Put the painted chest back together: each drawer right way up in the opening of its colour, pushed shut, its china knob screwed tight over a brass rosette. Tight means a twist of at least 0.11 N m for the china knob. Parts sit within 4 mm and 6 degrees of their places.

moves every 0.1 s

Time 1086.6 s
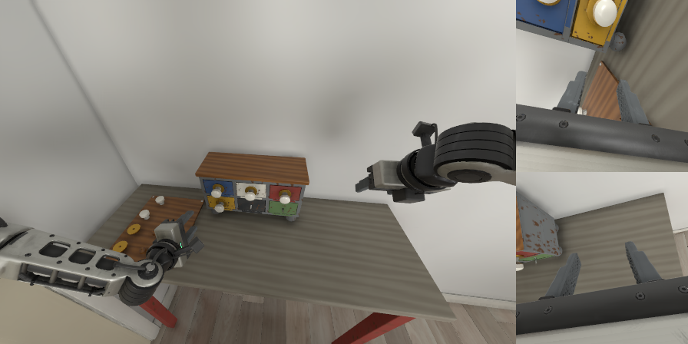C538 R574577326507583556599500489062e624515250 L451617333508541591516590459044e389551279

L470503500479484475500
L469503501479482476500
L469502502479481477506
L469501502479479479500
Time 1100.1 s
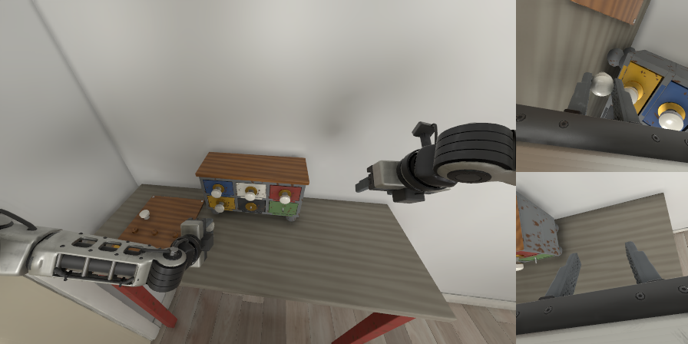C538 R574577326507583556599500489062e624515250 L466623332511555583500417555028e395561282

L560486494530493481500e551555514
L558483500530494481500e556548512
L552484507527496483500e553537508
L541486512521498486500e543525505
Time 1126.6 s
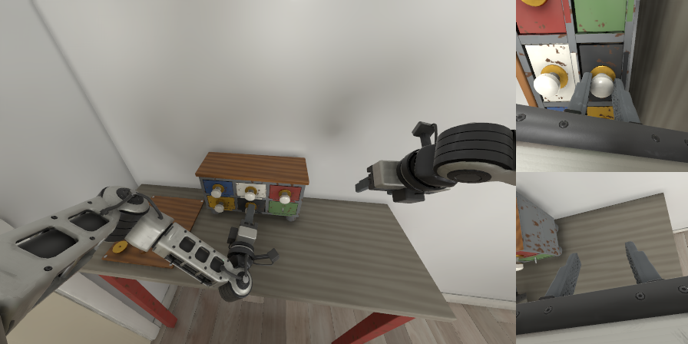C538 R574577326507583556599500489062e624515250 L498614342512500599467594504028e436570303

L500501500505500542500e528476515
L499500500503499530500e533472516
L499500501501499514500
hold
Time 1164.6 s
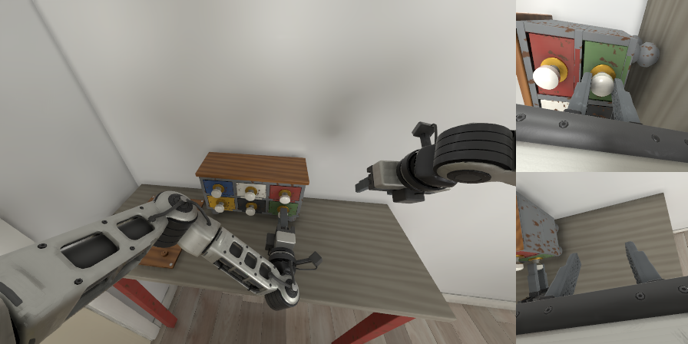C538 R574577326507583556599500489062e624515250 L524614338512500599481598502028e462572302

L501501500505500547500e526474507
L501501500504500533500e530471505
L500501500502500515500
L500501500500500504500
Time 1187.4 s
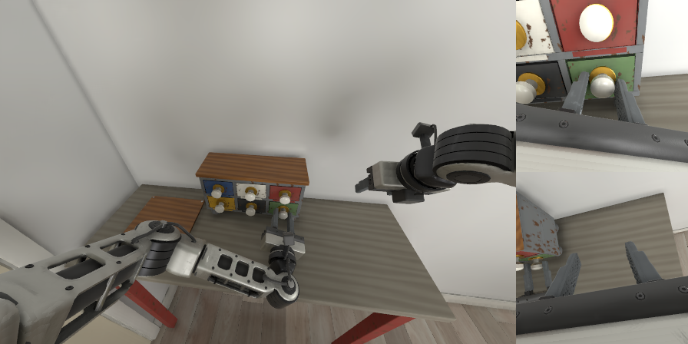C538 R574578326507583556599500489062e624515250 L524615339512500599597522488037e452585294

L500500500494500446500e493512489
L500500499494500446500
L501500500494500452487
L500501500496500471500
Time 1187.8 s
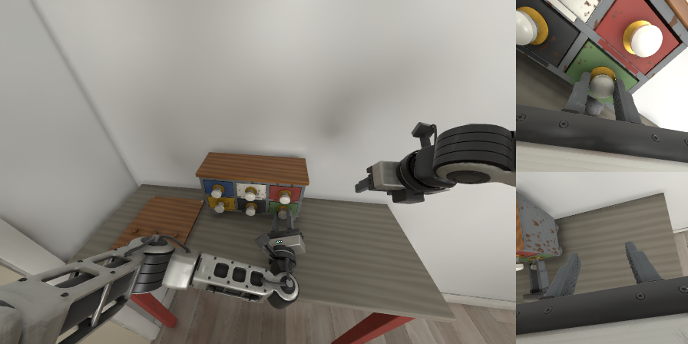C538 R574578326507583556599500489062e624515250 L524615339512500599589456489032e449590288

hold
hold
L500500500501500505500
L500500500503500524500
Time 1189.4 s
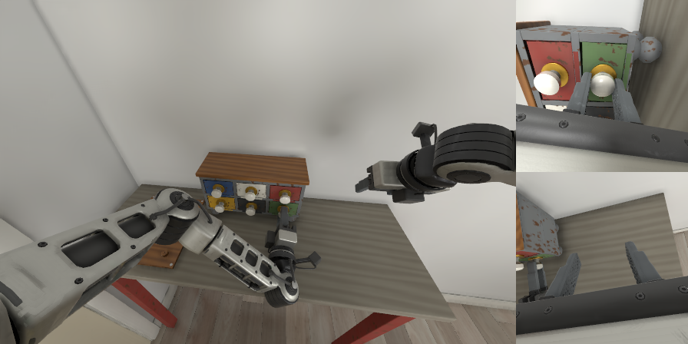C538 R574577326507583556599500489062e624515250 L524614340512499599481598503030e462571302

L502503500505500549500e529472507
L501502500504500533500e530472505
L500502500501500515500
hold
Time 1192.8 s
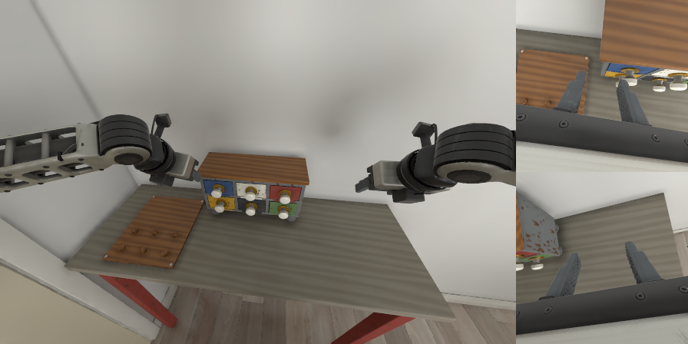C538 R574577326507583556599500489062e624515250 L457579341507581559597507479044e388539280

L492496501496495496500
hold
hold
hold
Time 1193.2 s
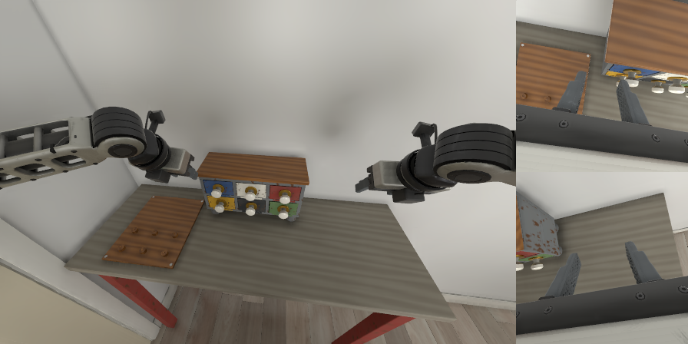C538 R574577326507583556599500489062e624515250 L455577341507583556599503483044e387539278

hold
hold
hold
hold
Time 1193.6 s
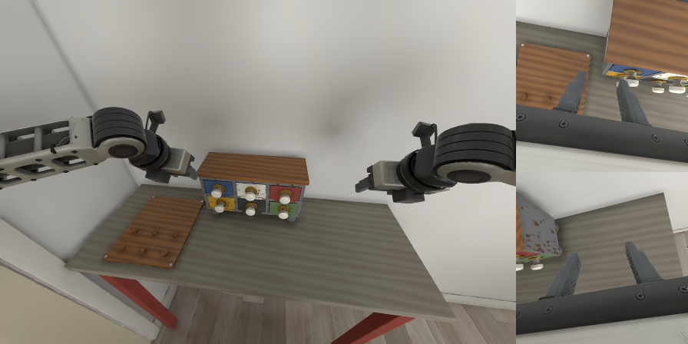C538 R574577326507583556599500489062e624515250 L455578341507583556598503483044e387539278

hold
hold
hold
hold
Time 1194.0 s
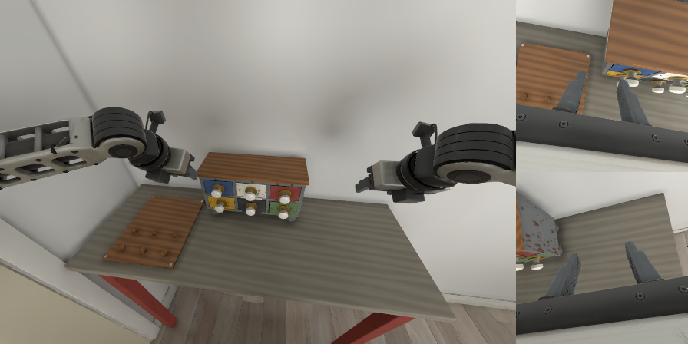C538 R574577326507583556599500489062e624515250 L455578341507583556598503483044e387539278

done
